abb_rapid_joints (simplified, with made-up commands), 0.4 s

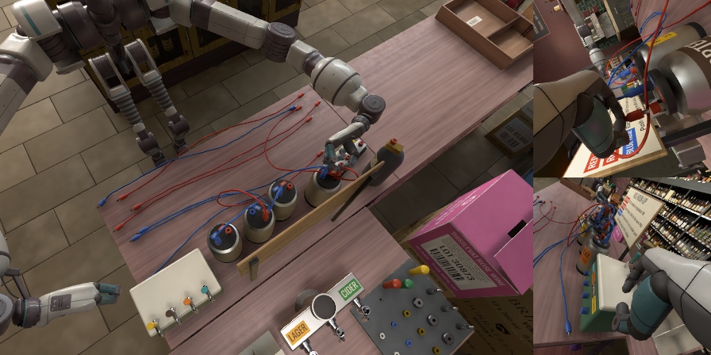R joints 125 49 -97 50 142 -71 -73, 909 -416 263, 10 22 -97, 40 88 24, 10, tips 24 36 133, 26 80 135, 8 54 93. L joints 104 42 -64 38 -25 79 10, 989 380 280, 81 -56 -16, 56 83 -6, 0, tips 25 -48 133, 28 -66 135, 9 -55 79. Torso joints 414. Base. Camera 1171 -105 1184, -31 27 -91, 58 82 4
T_ROB_R: MoveAbsJ [124.7,48.9,-96.7,50.3,142.1,-70.6,-72.7], v10, fine, tool0;
T_ROB_R: g_MoveTo 10.3;
T_ROB_R: Set_thumb [24.1,36.4,133.3];
T_ROB_R: Set_index [26.0,80.1,135.1];
T_ROB_R: Set_middle [8.2,54.3,92.5];
T_ROB_L: MoveAbsJ [104.2,42.4,-63.6,38.0,-25.3,79.1,10.4], v10, fine, tool0;
T_ROB_L: g_MoveTo 0.0;
T_ROB_L: Set_thumb [24.6,-48.1,132.6];
T_ROB_L: Set_index [28.1,-65.5,135.5];
T_ROB_L: Set_middle [8.6,-55.4,78.6];
Set_torso [414.1];
Set_base [0.0,0.0,0.0];

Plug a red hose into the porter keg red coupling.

T_ROB_R: MoveAbsJ [124.7,48.8,-96.7,50.2,142.1,-70.7,-72.7], v10, fine, tool0;
T_ROB_R: g_MoveTo 10.7;
T_ROB_R: Set_thumb [24.1,36.5,133.3];
T_ROB_R: Set_index [26.2,80.6,134.9];
T_ROB_R: Set_middle [8.2,54.4,92.7];
T_ROB_L: MoveAbsJ [103.8,41.8,-63.5,37.0,-25.4,79.4,9.7], v20, fine, tool0;
T_ROB_L: Set_thumb [26.9,-65.2,122.3];
T_ROB_L: Set_index [31.4,-47.7,123.6];
T_ROB_L: Set_middle [8.7,-55.1,78.9];
Set_base [-0.1,-0.1,0.0];
